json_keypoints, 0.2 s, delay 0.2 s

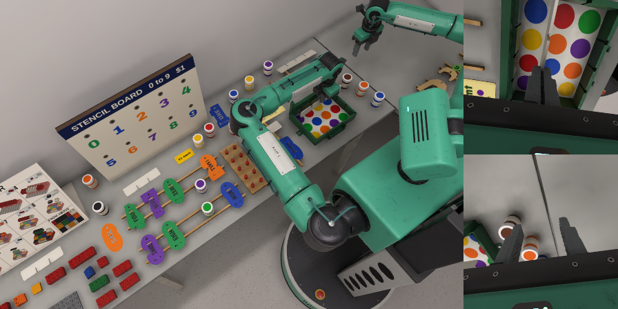R 582 -432 142, 0 0 -100, -6 -100 0, 52. L 502 -156 113, 1 -7 -100, -100 -2 -1, 2. Base. Camera 4 526 1221, 40 -20 -89, -55 -83 -7
{"right": {"points": [582.1, -432.1, 261.8, 584.1, -395.7, 142.0, 579.5, -467.4, 141.6]}, "left": {"points": [501.0, -147.4, 232.4, 491.2, -156.3, 112.6, 513.3, -155.9, 112.8]}, "base": [0.0, 0.0, 0.000]}

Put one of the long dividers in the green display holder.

{"right": {"points": [582.7, -430.7, 261.3, 584.6, -395.1, 141.3, 579.7, -466.7, 141.4]}, "left": {"points": [500.1, -146.9, 224.1, 491.4, -155.7, 104.3, 511.4, -155.3, 104.5]}, "base": [0.0, 0.1, 0.000]}
